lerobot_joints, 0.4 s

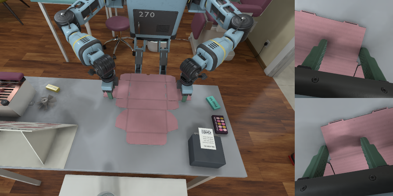R joints 100 37 -88 86 82 -85 -41, 537 -222 35, -8 0 -100, -100 0 8, 61. L joints 110 28 -104 83 88 -80 -34, 536 169 36, -8 8 -99, 100 0 -8, 61. Torso joints 418. Base. Camera 1061 -42 693, -60 2 -80, -3 100 4
{"right_j1.pos": 99.8, "right_j2.pos": 37.3, "right_j3.pos": -88.3, "right_j4.pos": 85.5, "right_j5.pos": 81.6, "right_j6.pos": -84.5, "right_j7.pos": -41.3, "right_grip.pos": 55, "left_j1.pos": 109.9, "left_j2.pos": 27.7, "left_j3.pos": -103.9, "left_j4.pos": 83.3, "left_j5.pos": 88.2, "left_j6.pos": -79.5, "left_j7.pos": -33.6, "left_grip.pos": 55, "t1.pos": 418.1, "forward.pos": 0.0, "left.pos": 0.0, "turn_left.pos": 0.0}

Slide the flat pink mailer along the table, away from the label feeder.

{"right_j1.pos": 101.0, "right_j2.pos": 40.3, "right_j3.pos": -88.6, "right_j4.pos": 94.2, "right_j5.pos": 83.4, "right_j6.pos": -86.1, "right_j7.pos": -35.8, "right_grip.pos": 54, "left_j1.pos": 111.7, "left_j2.pos": 30.4, "left_j3.pos": -103.5, "left_j4.pos": 92.6, "left_j5.pos": 89.2, "left_j6.pos": -81.4, "left_j7.pos": -27.8, "left_grip.pos": 55, "t1.pos": 417.8, "forward.pos": -0.4, "left.pos": 0.0, "turn_left.pos": 0.0}
